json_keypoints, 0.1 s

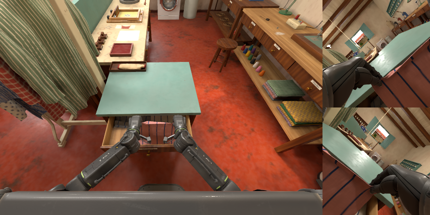R 482 -82 861, 45 0 -89, 89 1 45, 0, tips 13 34 106, 22 41 105, 7 43 107, -9 36 47, -18 35 43. L 480 124 859, 44 1 -90, -90 -1 -44, 0, tips 11 -34 106, 20 -44 106, 5 -45 107, -9 -36 47, -18 -35 43. Base. Head 0 54. Camera 125 0 1505, 58 0 -81, 0 -100 0
{"right": {"points": [428.4, -82.1, 967.9, 473.2, -82.0, 856.1, 491.1, -81.7, 865.1], "thumb": [12.9, 33.5, 106.1], "index": [22.2, 40.7, 105.1], "middle": [7.4, 43.3, 107.4], "ring": [-8.8, 35.8, 46.8], "little": [-18.4, 35.0, 42.8]}, "left": {"points": [427.0, 122.2, 966.9, 471.3, 123.4, 855.0, 489.2, 123.7, 863.8], "thumb": [11.4, -33.5, 105.7], "index": [20.0, -44.1, 106.1], "middle": [5.1, -44.6, 106.7], "ring": [-8.9, -35.8, 46.8], "little": [-18.5, -35.3, 42.5]}, "base": [0.0, 0.0, 0.000], "head": [0.000, 0.950]}

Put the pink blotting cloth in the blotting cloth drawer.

{"right": {"points": [444.0, -83.2, 955.1, 485.7, -82.6, 842.1, 503.8, -82.2, 850.6], "thumb": [14.2, 57.6, 96.9], "index": [17.2, 31.6, 101.0], "middle": [3.8, 30.9, 100.8], "ring": [-9.0, 36.0, 46.6], "little": [-17.8, 34.2, 43.4]}, "left": {"points": [442.6, 122.5, 953.8, 484.4, 123.6, 840.8, 502.7, 123.9, 849.4], "thumb": [14.3, -57.5, 98.0], "index": [17.5, -32.4, 101.5], "middle": [4.8, -33.8, 100.4], "ring": [-9.1, -36.0, 46.5], "little": [-17.9, -34.5, 43.1]}, "base": [0.1, 0.0, 0.000], "head": [0.002, 0.950]}
